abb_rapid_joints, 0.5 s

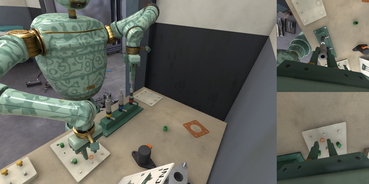R joints 91 45 -104 94 -121 85 -155, 506 -254 43, 0 0 -100, 1 -100 0, 28. L joints 131 25 -115 112 139 -85 156, 418 91 240, 0 1 -100, 82 -58 0, 25. Torso joints 306. Base. Camera 843 -406 543, -52 68 -52, 77 63 6
T_ROB_R: MoveAbsJ [90.9,45.4,-103.8,93.7,-121.3,84.8,-154.8], vmax, fine, tool0;
T_ROB_R: g_MoveTo 28.0;
T_ROB_L: MoveAbsJ [130.9,25.4,-115.3,112.5,138.7,-84.6,155.7], vmax, fine, tool0;
T_ROB_L: g_MoveTo 24.6;
Set_torso [305.9];
Set_base [0.0,0.0,0.0];

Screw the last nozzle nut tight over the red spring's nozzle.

T_ROB_L: MoveAbsJ [126.7,24.9,-117.2,113.4,132.2,-80.6,156.4], vmax, fine, tool0;
T_ROB_L: g_MoveTo 0.0;
Set_base [0.0,0.1,0.0];
